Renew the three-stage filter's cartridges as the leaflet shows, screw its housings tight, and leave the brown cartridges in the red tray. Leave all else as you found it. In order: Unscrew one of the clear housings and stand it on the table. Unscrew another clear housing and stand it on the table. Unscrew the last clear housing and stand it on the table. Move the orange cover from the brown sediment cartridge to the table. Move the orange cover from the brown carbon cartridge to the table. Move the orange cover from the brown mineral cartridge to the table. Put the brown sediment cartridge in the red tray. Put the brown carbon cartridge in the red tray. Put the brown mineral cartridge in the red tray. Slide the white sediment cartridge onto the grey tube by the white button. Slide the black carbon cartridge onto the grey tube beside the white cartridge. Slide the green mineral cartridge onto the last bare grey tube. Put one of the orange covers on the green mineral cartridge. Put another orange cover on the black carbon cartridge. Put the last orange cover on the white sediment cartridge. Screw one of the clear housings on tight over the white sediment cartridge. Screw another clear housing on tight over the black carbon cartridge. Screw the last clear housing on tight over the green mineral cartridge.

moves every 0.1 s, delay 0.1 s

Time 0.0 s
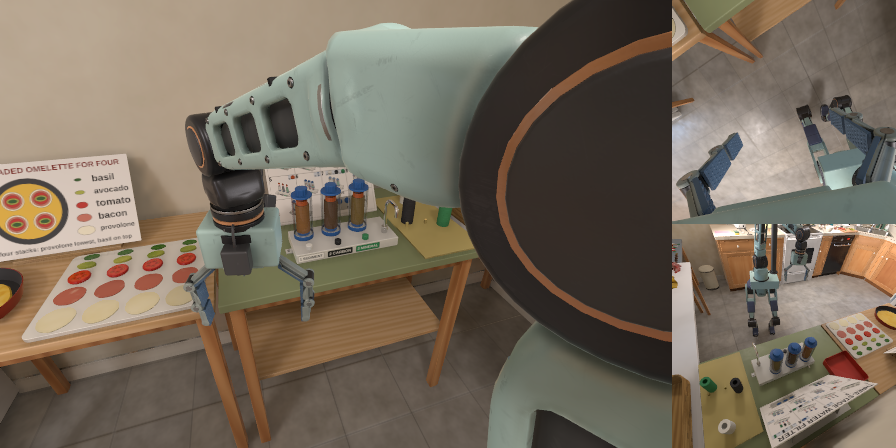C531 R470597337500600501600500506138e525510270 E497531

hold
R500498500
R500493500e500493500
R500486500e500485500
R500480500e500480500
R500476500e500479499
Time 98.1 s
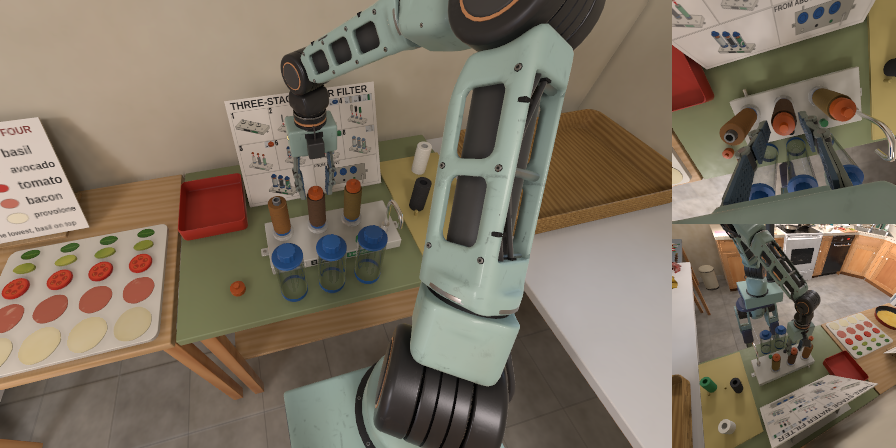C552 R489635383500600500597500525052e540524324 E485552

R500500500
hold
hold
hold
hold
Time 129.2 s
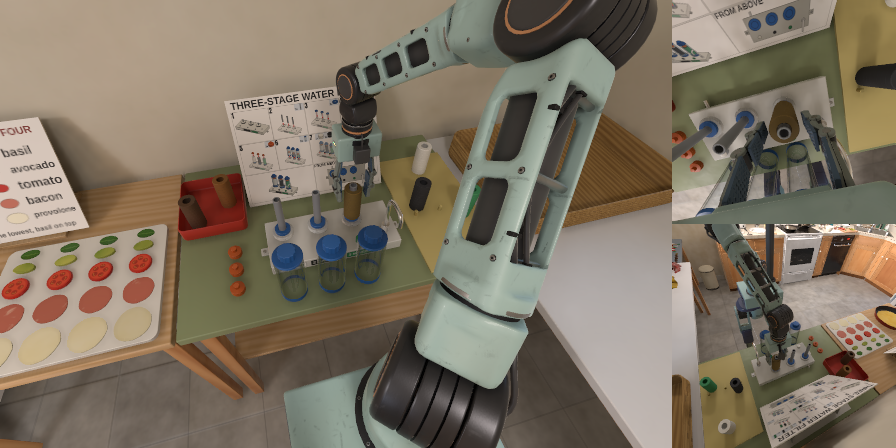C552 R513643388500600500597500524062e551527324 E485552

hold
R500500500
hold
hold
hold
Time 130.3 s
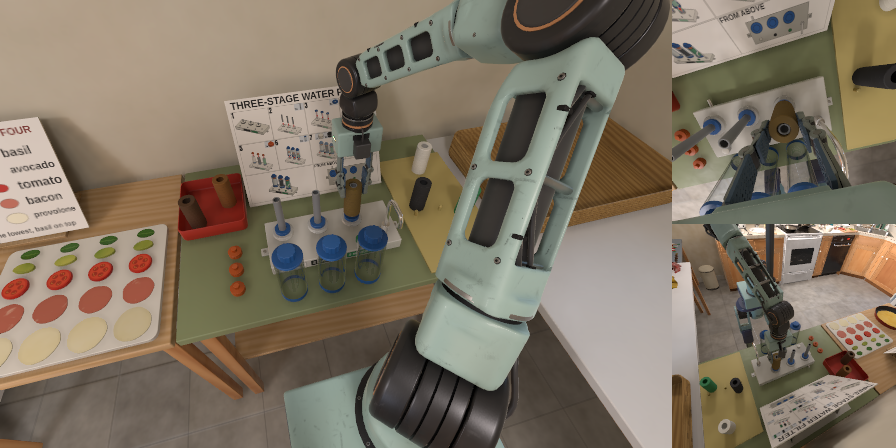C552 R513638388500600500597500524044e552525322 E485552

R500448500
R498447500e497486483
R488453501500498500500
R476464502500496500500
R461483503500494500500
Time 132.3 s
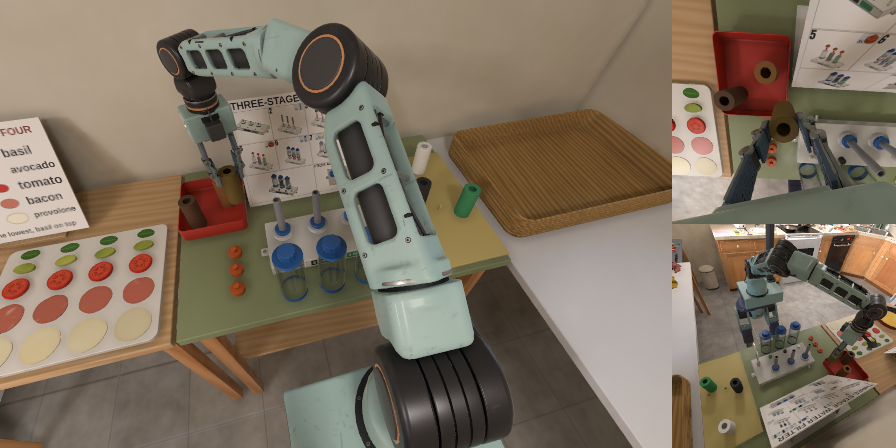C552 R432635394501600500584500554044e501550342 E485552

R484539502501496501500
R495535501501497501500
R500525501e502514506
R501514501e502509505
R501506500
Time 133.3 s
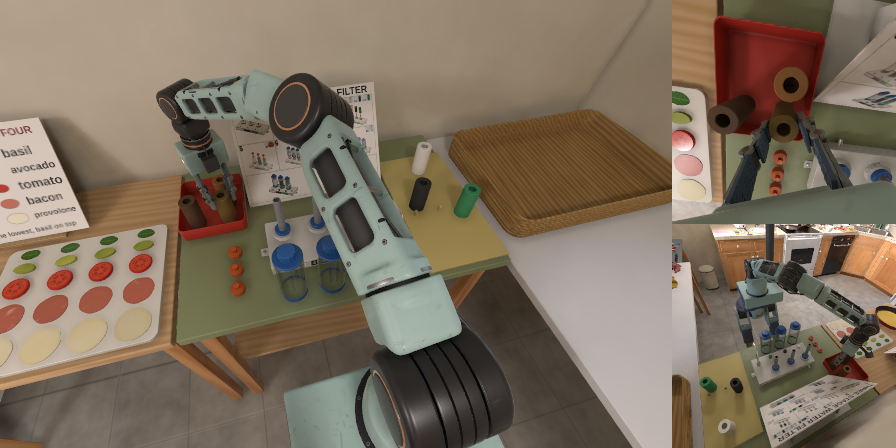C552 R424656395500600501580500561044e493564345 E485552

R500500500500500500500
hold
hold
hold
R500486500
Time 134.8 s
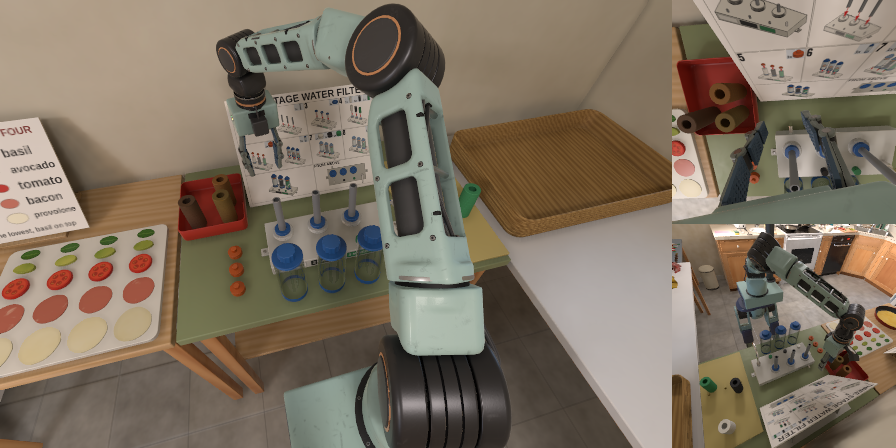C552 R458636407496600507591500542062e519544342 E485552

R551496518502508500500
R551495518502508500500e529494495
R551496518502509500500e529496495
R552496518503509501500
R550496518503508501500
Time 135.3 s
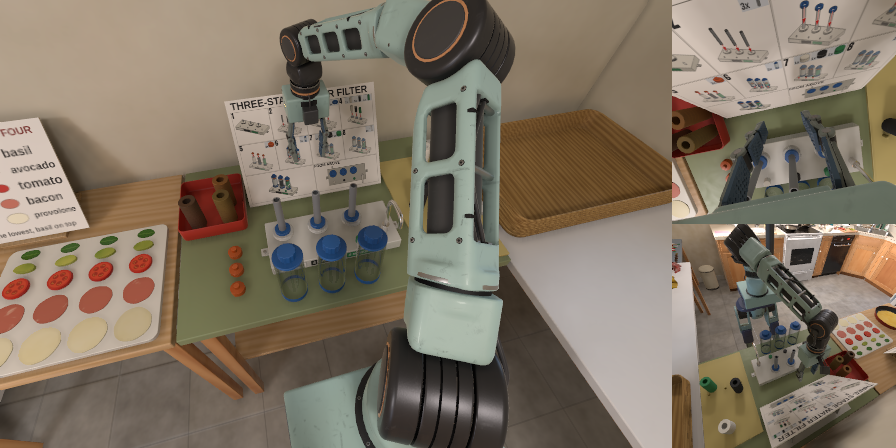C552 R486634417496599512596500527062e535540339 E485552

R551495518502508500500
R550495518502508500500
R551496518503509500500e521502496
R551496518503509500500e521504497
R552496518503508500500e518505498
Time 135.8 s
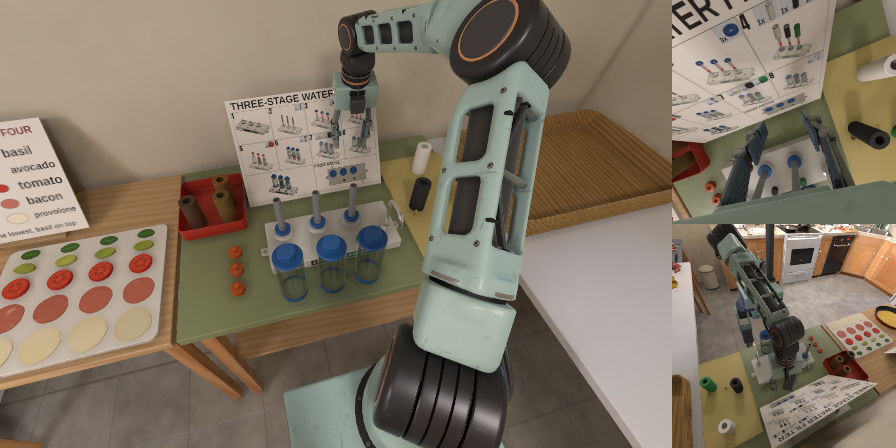C552 R514631426498598517599501511062e547539336 E485552

R551496518503508500500e516506498
R551499518503509500500e515508500
R550503518503509500500e514511503
R549509518503508499500e514515504
R549514518503508499500
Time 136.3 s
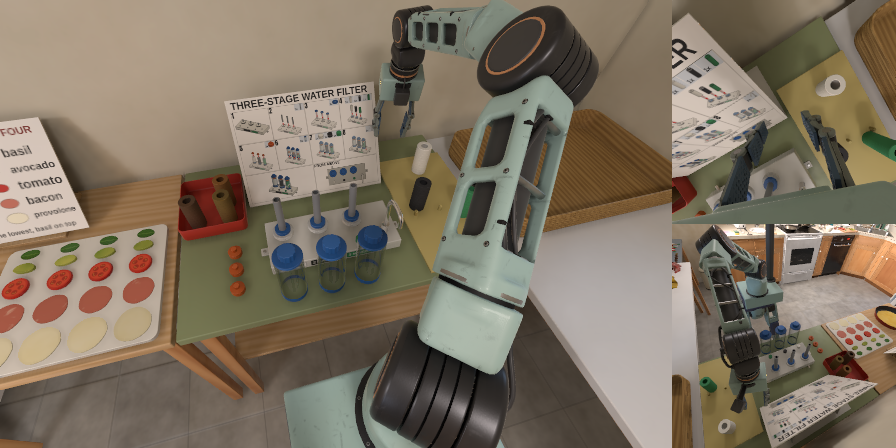C552 R543631436500597522600501495062e557543336 E485552

R549517517503509499500
R547518517503509499500
R541518515503507499500
R532517512503506499500
R519512507
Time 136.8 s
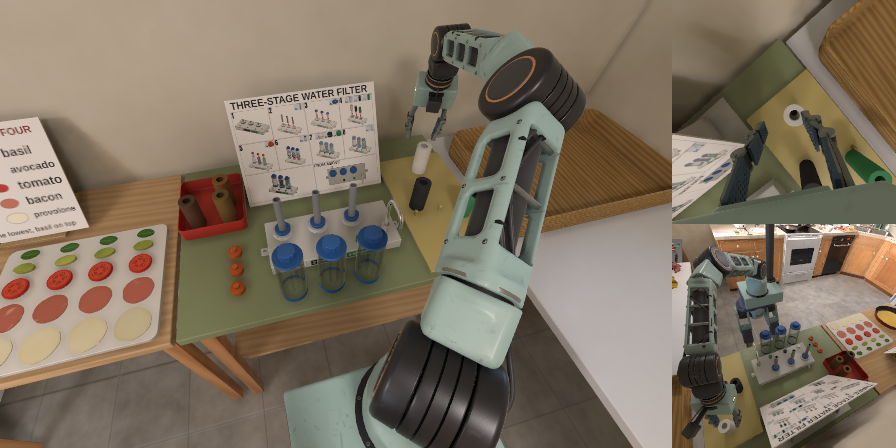C552 R567640445505596526598501480062e562555340 E485552

R506506503
hold
R500501500
hold
hold
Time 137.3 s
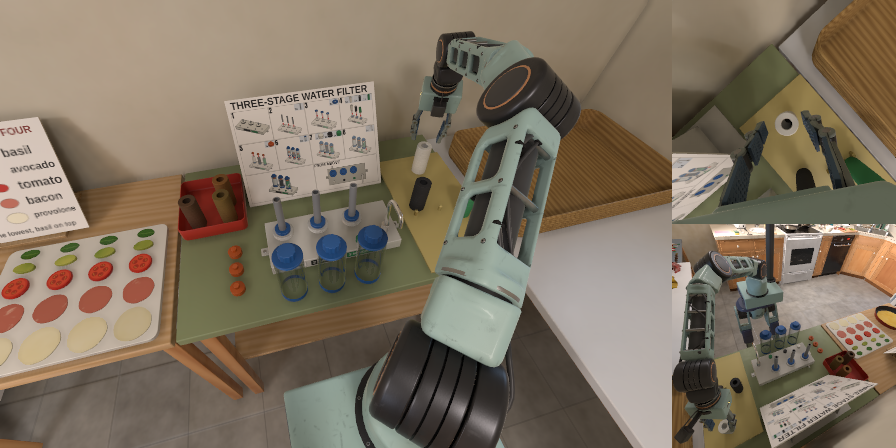C552 R571643446506596527598500479062e563558341 E485552

hold
R500512498
R501524497
R501529498
R500525499
R499515499e504508502
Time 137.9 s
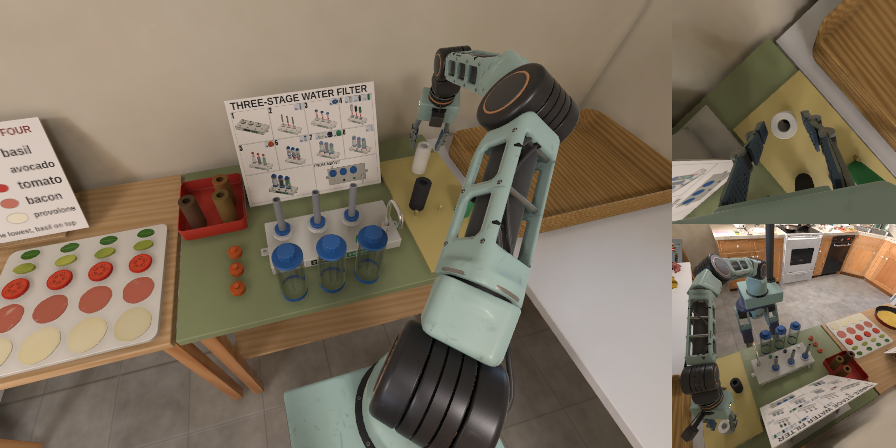C552 R571651445506596527598500479062e564561341 E485552

R500505500
hold
R499500500500501500472
hold
hold
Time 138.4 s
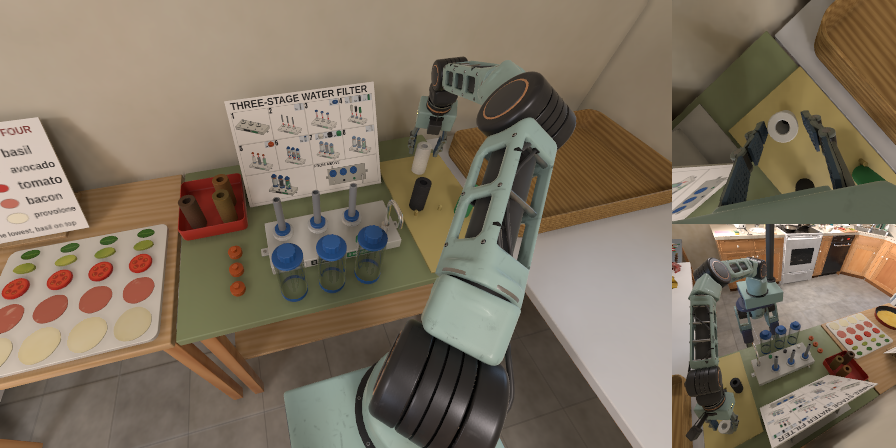C552 R571655445506596527598500478060e565563342 E485552

hold
hold
hold
hold
hold
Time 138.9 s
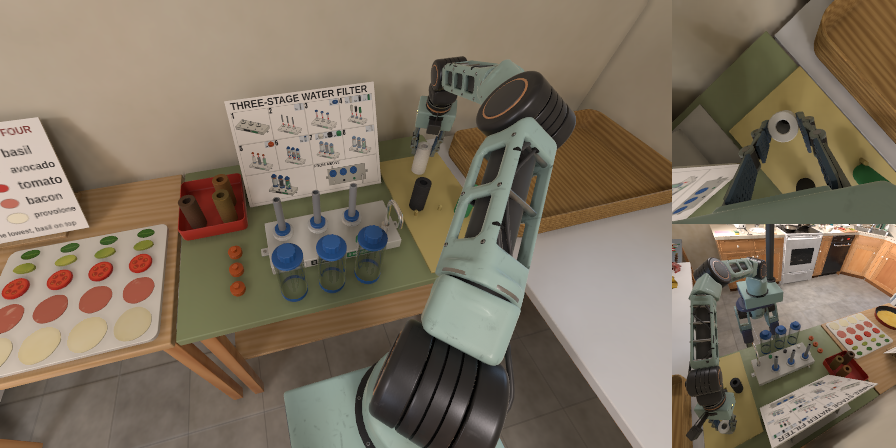C552 R571655445506596527597500478044e565563342 E485552

R500489500
R497478498500499500500
R487469490500497500500
R476468483500495500500
R468472476499495500500
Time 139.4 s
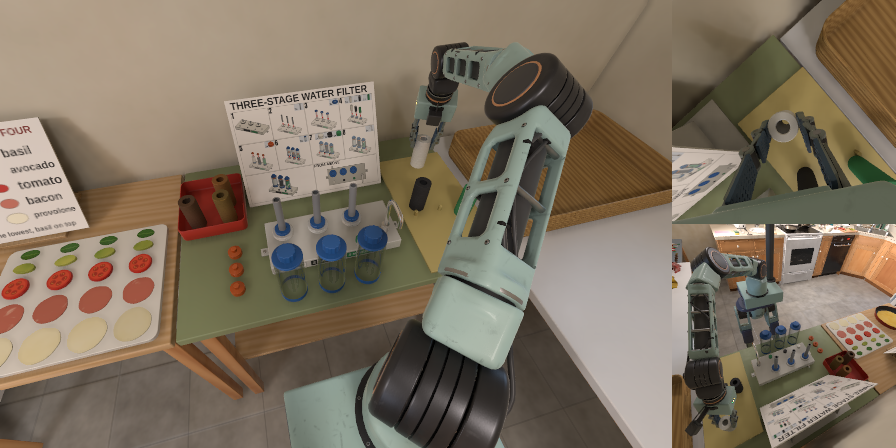C552 R566645442505596528598500481044e565556339 E485552

R463478473499495501500
R460481472499494501500e495468480
R459481471499494500500e494471481
R460481471499494500500
R460481471499494500500
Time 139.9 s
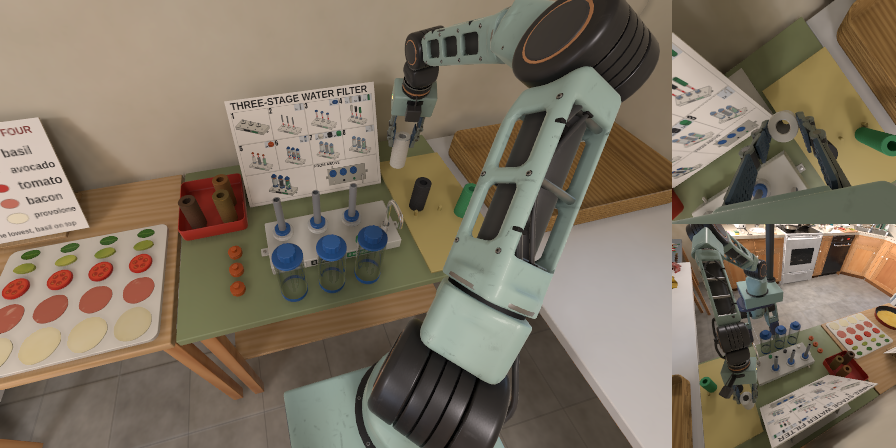C552 R548634429503596528600500490044e562537328 E485552

R460481471499494501500
R460482471499494501500
R459481472499495500500
R459481472499495500500e487481482
R459481472499494500500e489484482
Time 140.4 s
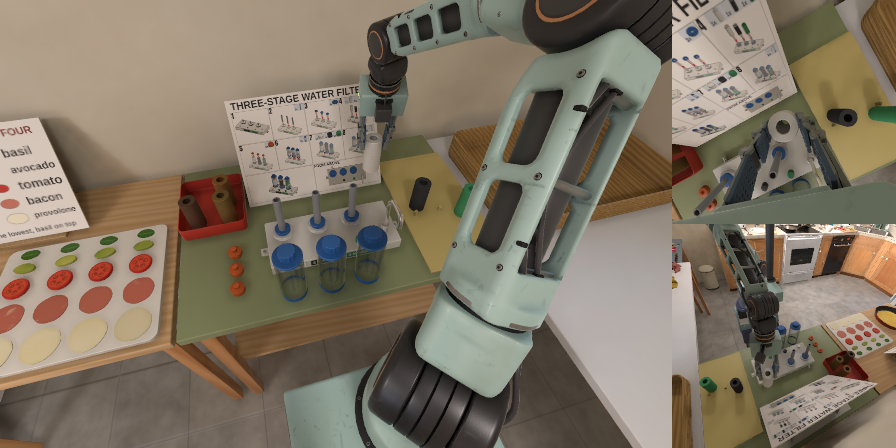C552 R524623412500596528600500502044e554522317 E485552

R461481472499494501500
R460481472499494501500
R460481471500494500500
R460482471500494500500
R459484471499494500500e486489485
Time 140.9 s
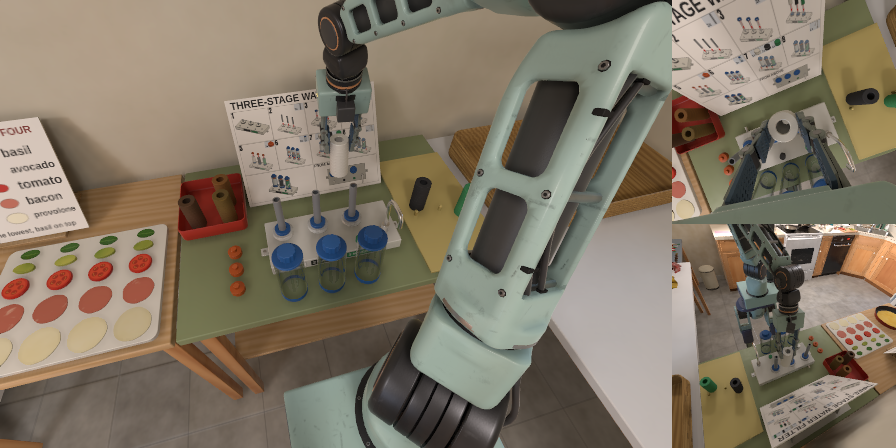C552 R501613396497596528599500513044e545513307 E485552

R459488471499495500500e488492488
R459491471499495500500
R462494474500495501500
R469496478500495501500
R481497487
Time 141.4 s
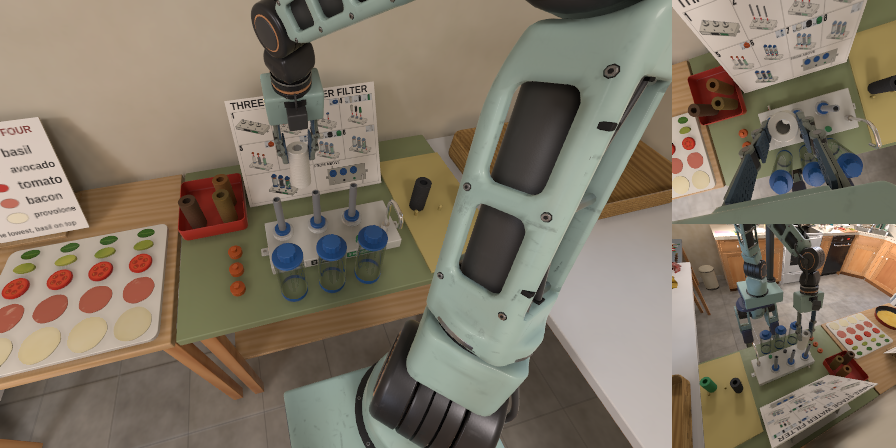C552 R480607381494596528597500523044e537508299 E485552

R492498495
R498500499
hold
hold
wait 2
R488500497
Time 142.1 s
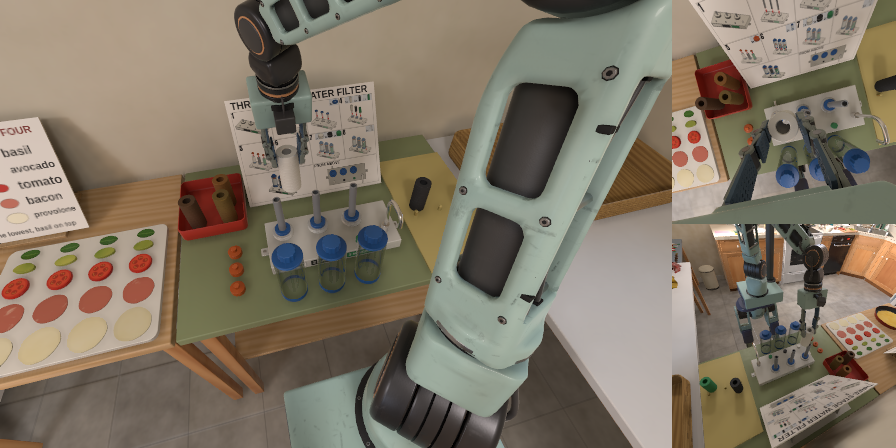C552 R476607378493596527597500524044e535507298 E485552

R477501495
R475509495
R481517496
R490517497
R496514499
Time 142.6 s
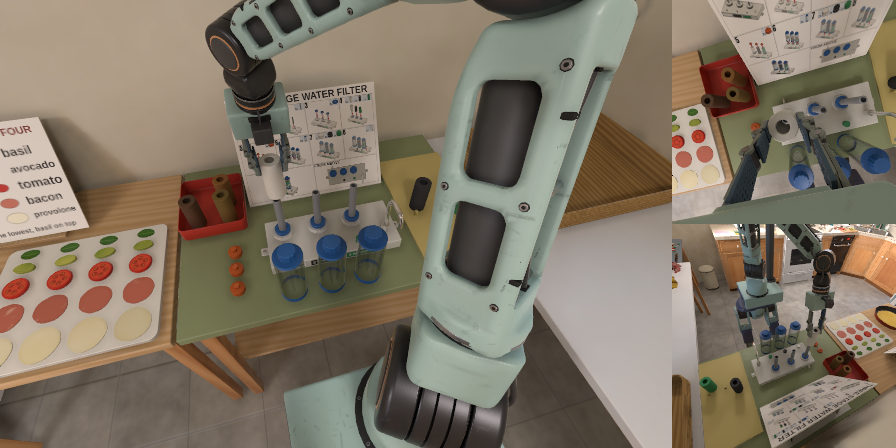C552 R466612376493596527597500524044e531509303 E485552

R500512500
R501515500e502504510
R500522500e500506513
R500530500e496508515
R500535500e494510516
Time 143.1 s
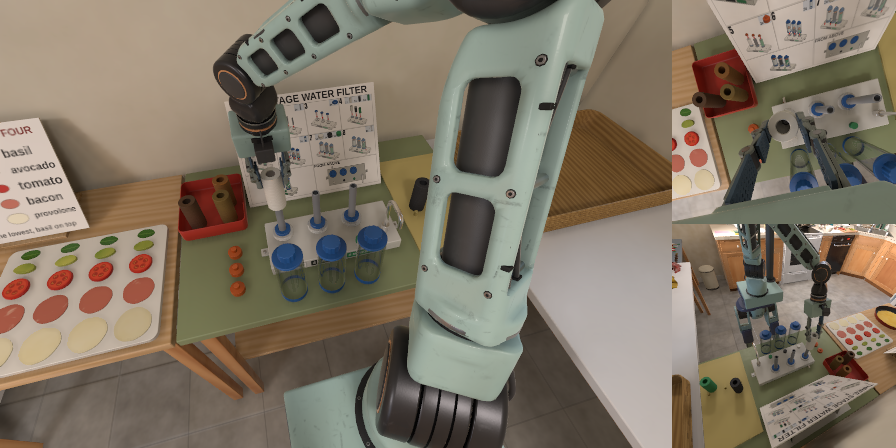C552 R466622376493596527597500524044e531511308 E485552

R500536500e493511517
R500534499e492511517
R500532499
R500525500
R500515500
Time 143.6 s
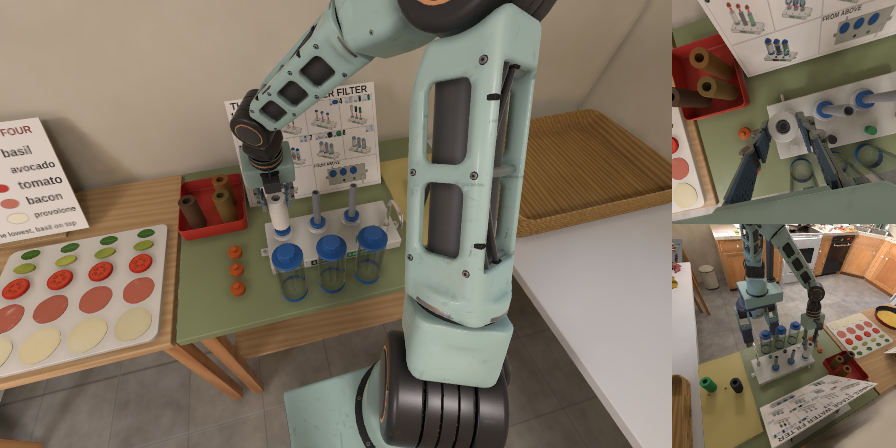C552 R466641376493596527597500524044e527517317 E485552

R500506500
hold
R500501500
hold
R500501500500500500514
hold
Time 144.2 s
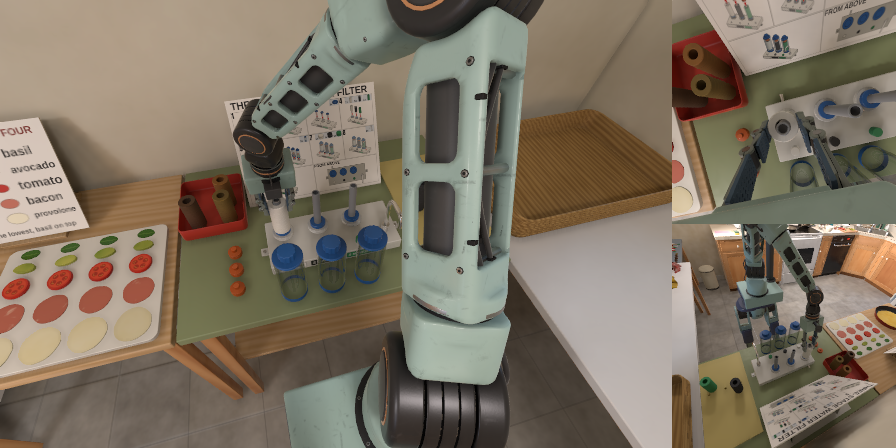C552 R466643376493596527597500524044e525518319 E485552

hold
hold
hold
hold
R500486500
R502471500500500500503
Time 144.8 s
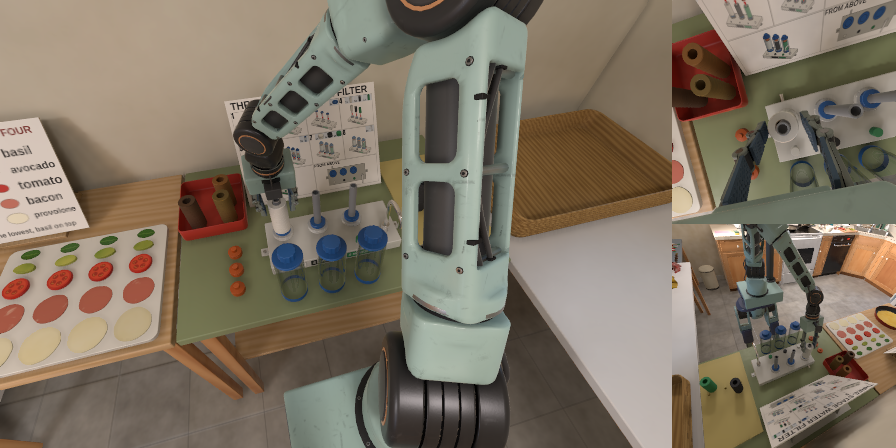C552 R466643376493596527597500524058e525518319 E485552

R508461502499501499500
R516460505497502499500e519490483
R530473510496503500500e523495489
R545488514496503499500e525499494
R551497516496503499500
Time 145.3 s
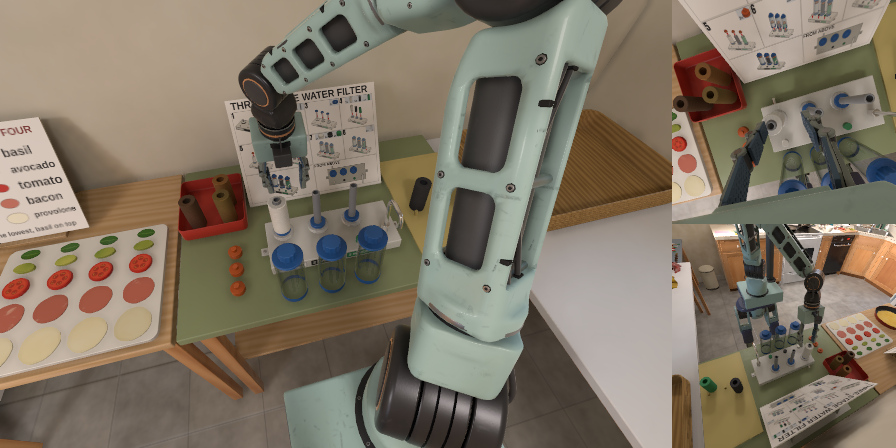C552 R476625379495597524598500521061e533513311 E485552

R550499516496503499500
R550500516496503499500
R551500516496504499500
R551499516496504499500e524508503
R550499516496503499500
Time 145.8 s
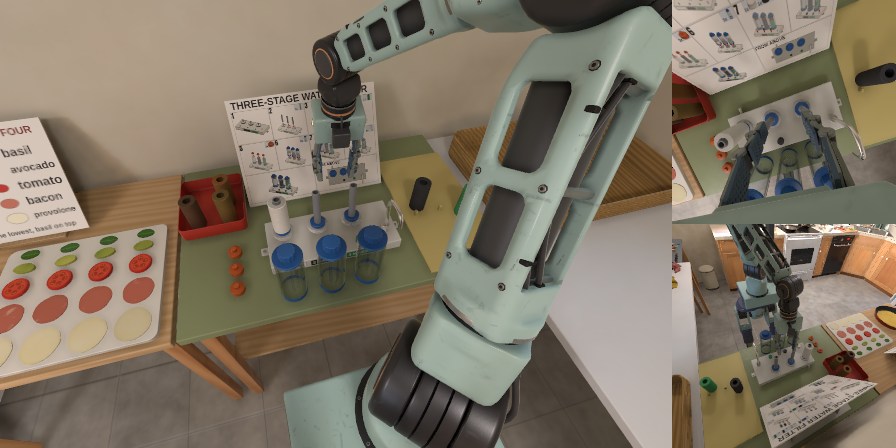C552 R504625388497599517599500515061e546515310 E485552

R551500516496503499500
R550500516496503499500
R549500516497503499500
R550501516497504499500e521514507
R549507515497504499500
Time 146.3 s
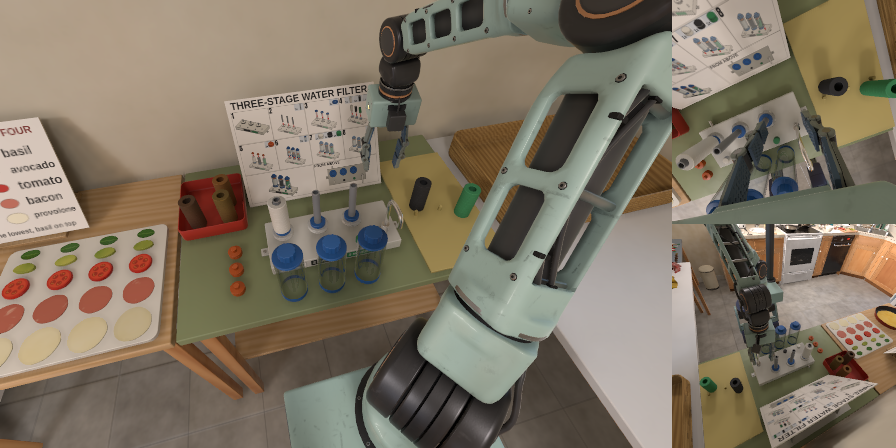C552 R532625396499600509600500509061e558520312 E485552

R547515515496503499500
R544524514496503499500
R540531513497503500500
R533532511497503500500
R525528508498503499500
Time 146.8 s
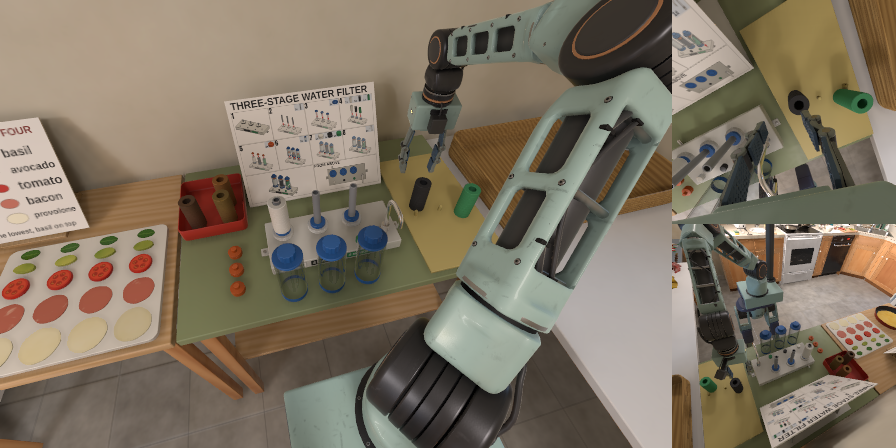C552 R556636404499600502600501503061e568533320 E485552

R514518505e507514508
R505508502
hold
hold
hold
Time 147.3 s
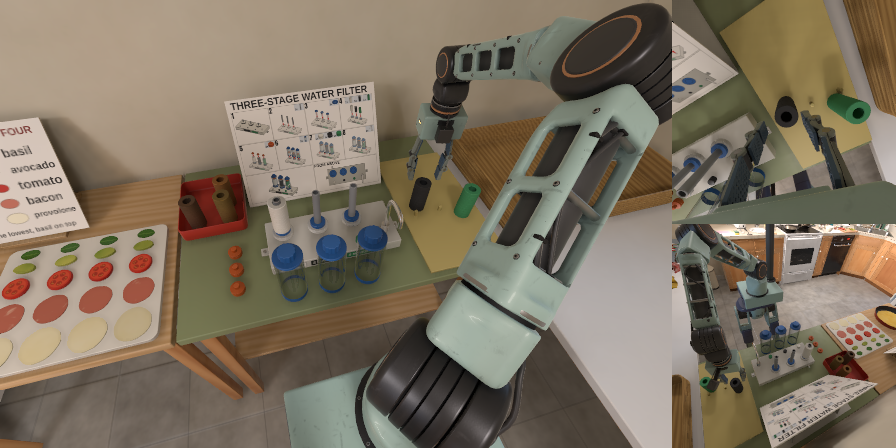C552 R562643405500600501600500501061e571539324 E485552

hold
hold
R502512500
R504524501499500500500
R503529501
R500526501
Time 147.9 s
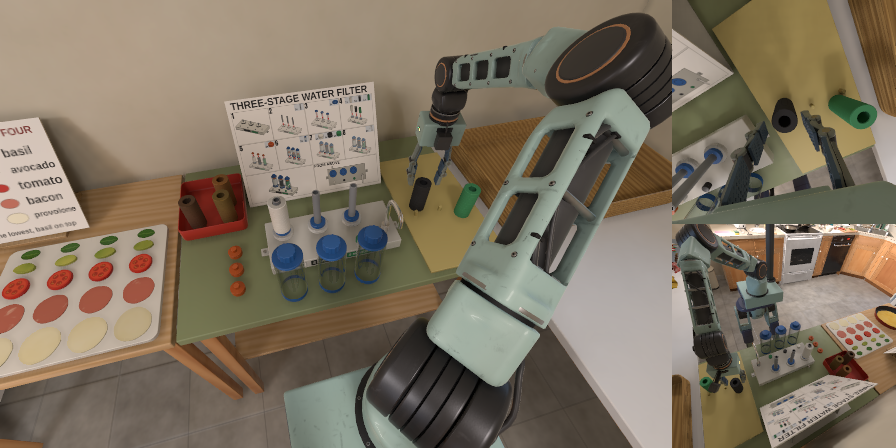C552 R563650406500600500600500501061e572542326 E485552

R499515499
hold
R501500500
R500500500500500500472
hold
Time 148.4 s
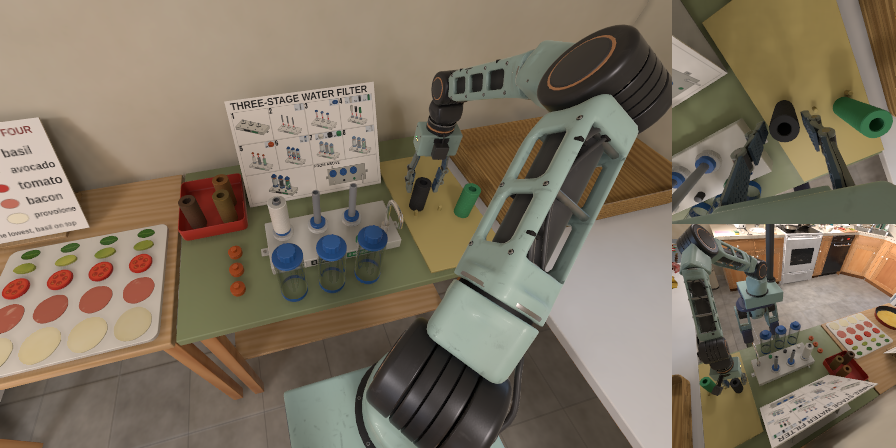C552 R563655406500600500600500501061e572545328 E485552

hold
hold
hold
hold
hold
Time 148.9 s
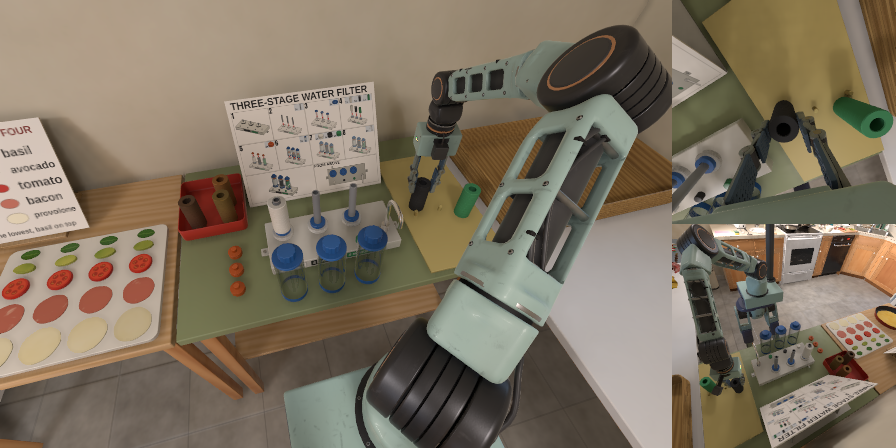C552 R563655405500600500600500501044e572545328 E485552

hold
R500490500
R499479500
R492467498500498500500e497485490
R485461495500497500500
R477460492500496500500
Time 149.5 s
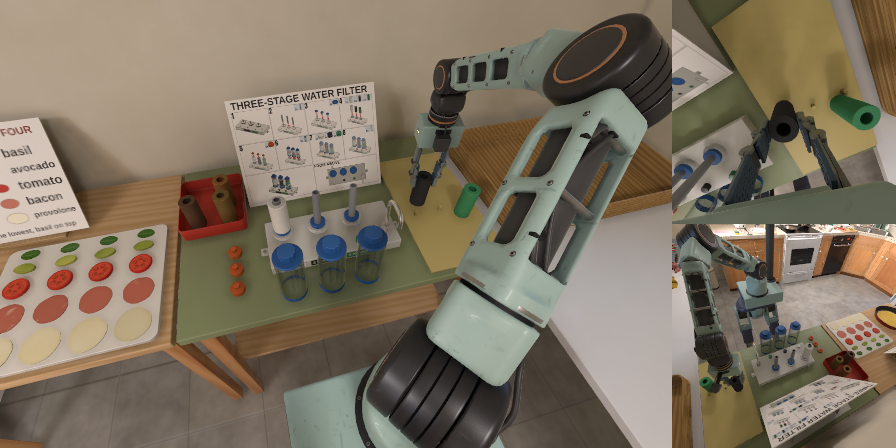C552 R561647405500600500600500502044e571541325 E485552

R470464490500496500500
R467466489500496500500
R467466488499496500500
R465468488499496500500e487484490
R463470488499496501500
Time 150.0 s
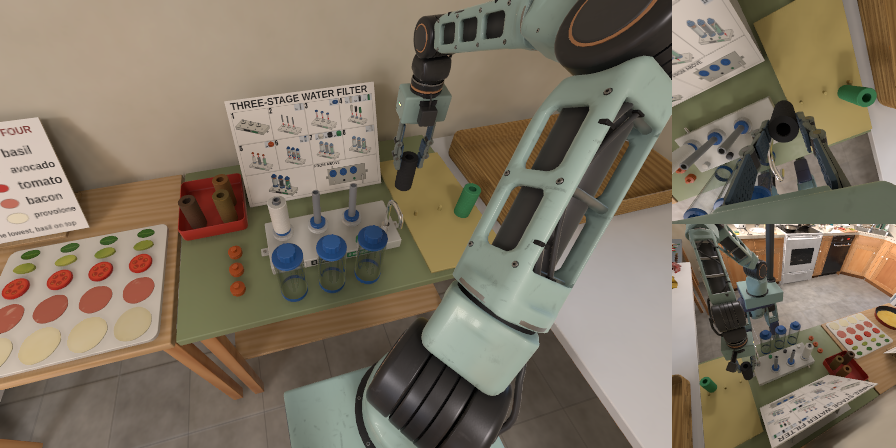C552 R546627400500600501600500510044e563528318 E485552

R462473487499496501500
R461473487500496500500
R460477486500496500500
R458481485499496500500
R457487486499496500500e486493498
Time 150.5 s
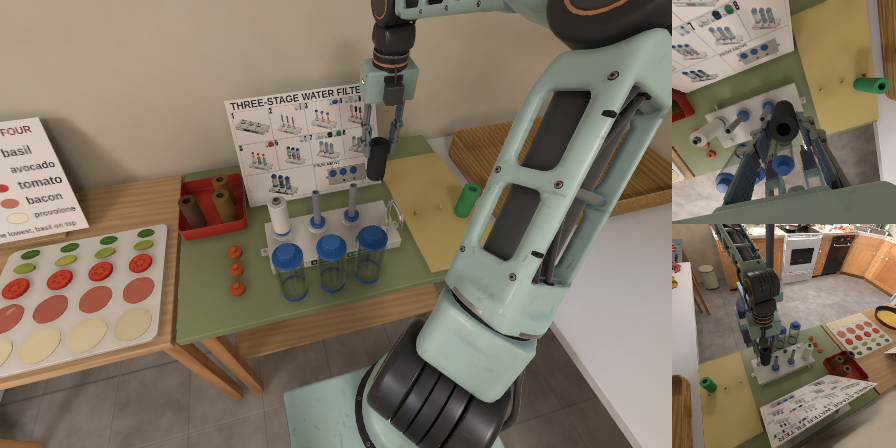C552 R524612393500600501598500517044e554519313 E485552

R455491486500496500500e487495499
R460495486500497501500
R467496489500497501500
R480497493
R491499497
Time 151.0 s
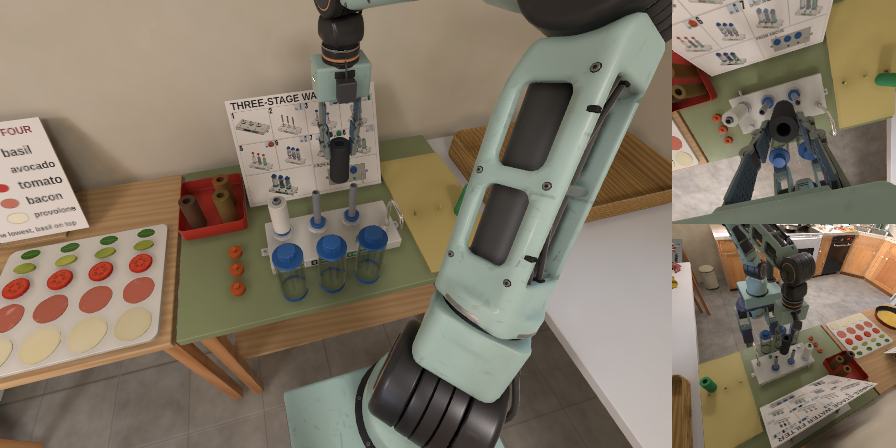C552 R502607385500600500597500524044e546516312 E485552

R498499499
hold
R500500500
hold
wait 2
R488500497
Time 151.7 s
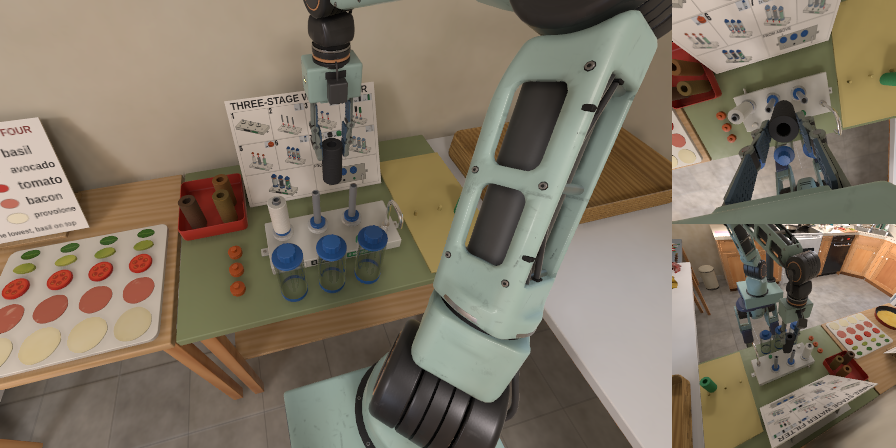C552 R500607385500600500597500524044e545516312 E485552

R477501495
R475508495
R481516496
R490518498
R496514499
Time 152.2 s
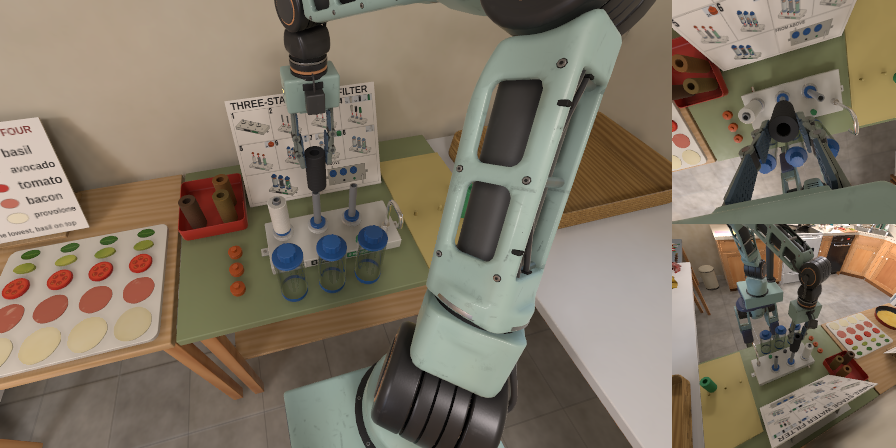C552 R490612382500600500597500524044e541517315 E485552

R500512499e503504505
R501514499e504505506
R501522501
R500530500
R500535500
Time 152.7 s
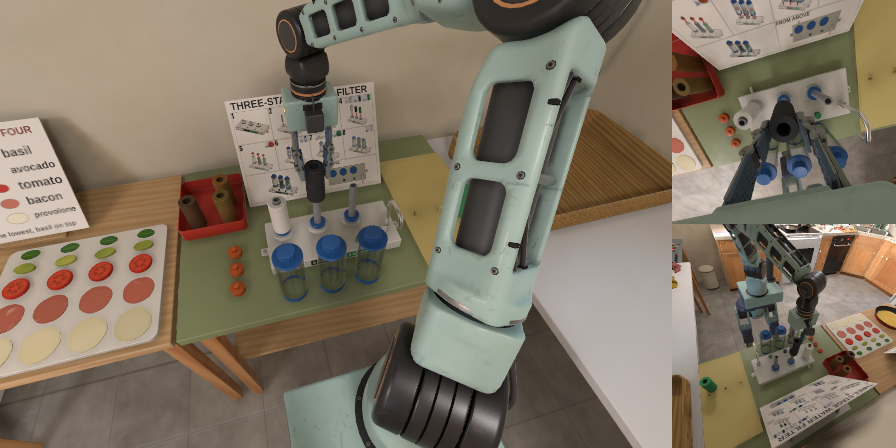C552 R489622382500600500597500524044e542520319 E485552

R499536500
R500536500
R500533500e501513514
R500524499
R500515500
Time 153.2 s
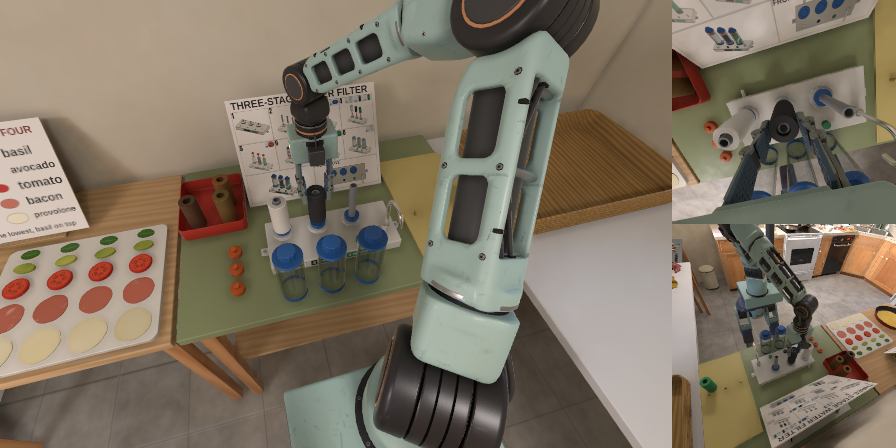C552 R489639382500600500597500524044e542526326 E485552

R500506500
hold
hold
R500502499500500500514
hold
R500501500
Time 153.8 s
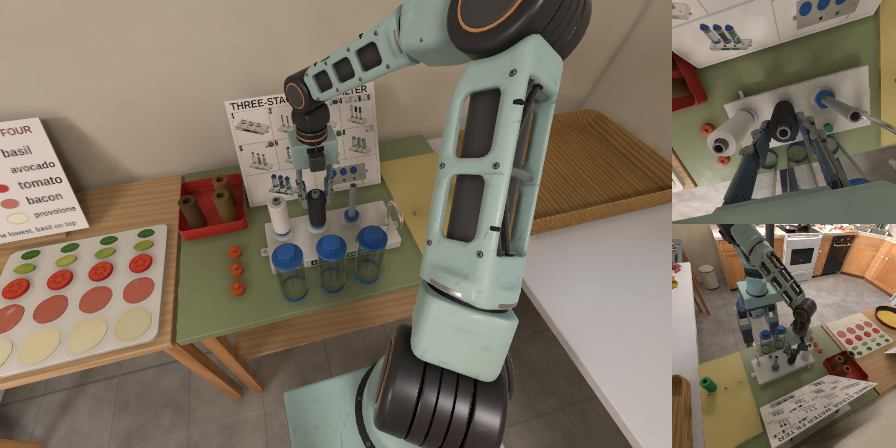C552 R489643382500600500597500524046e541528328 E485552

hold
hold
hold
R500486500
R501470500
R508460502500501500503
